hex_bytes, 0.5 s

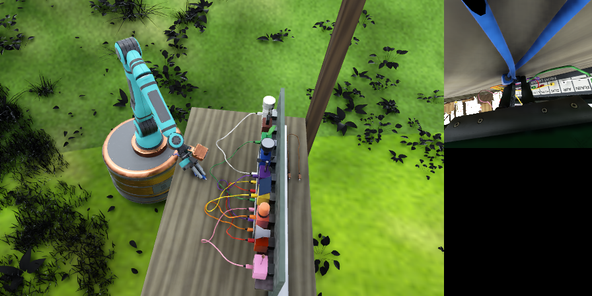R -86 1361 935, 62 54 -56, 67 0 74, 13. Base. Camera 2198, 1 77 64, 100 -2 0

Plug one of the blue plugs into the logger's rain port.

5FC83F6DA7C78BE7F9FFF800800800
